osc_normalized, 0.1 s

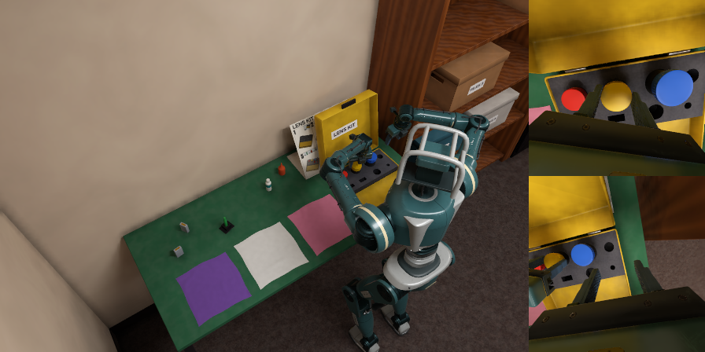R 463 -304 183, 20 -1 -98, -1 -100 0, 60. L 500 -122 85, 19 -6 -98, -38 -93 -1, 50. Base. Camera -553 930 1764, 57 -29 -77, -52 -85 -7

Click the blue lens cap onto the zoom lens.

[0.000, 0.000, 0.000, 0.000, 0.000, 0.000, -0.09, -0.004, -0.002, -0.023, 0.000, 0.000, 0.000, 0.26, 0.000, 0.000, 0.000]
